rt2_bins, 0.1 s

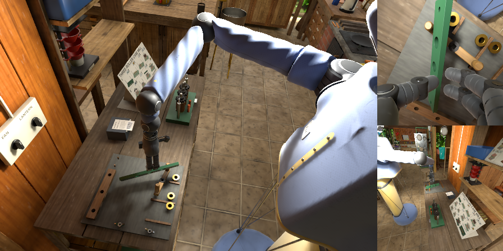R 699 -21 170, 3 4 -100, -59 81 1, 8, tips 0 -13 169, 15 17 173, -15 17 173. Base. Camera 396 560 1116, 16 -67 -73, -95 -31 7

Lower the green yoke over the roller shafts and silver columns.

0 129 109 131 127 127 137 255 128 131 128 128 125 128 128 125 128 128 128 128
